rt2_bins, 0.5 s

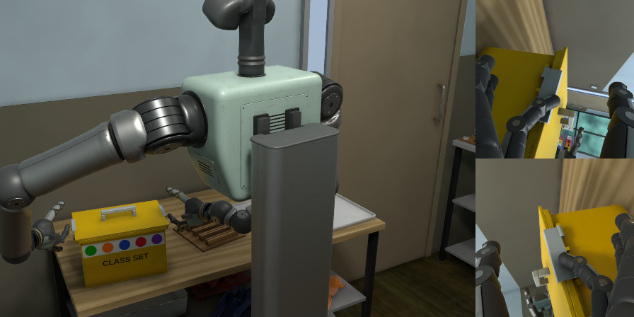R 520 -17 191, 94 22 -28, -27 -8 -96, 126, tips 0 -76 145, 23 74 147, 0 74 147, -23 10 145. L 619 347 198, 69 -67 -27, 17 -21 96, 126, tips 0 75 145, 23 -74 147, 0 -74 147, -23 1 145. Base. Camera -899 708 963, 77 -54 -35, -57 -82 -1

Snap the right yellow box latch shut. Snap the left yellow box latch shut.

0 66 116 132 132 127 133 0 128 128 128 128 128 128 128 128 128 128 123 129 85 168 129 121 129 124 0 128 128 128 128 128 128 128 128 128 128 128 128 128 128 128
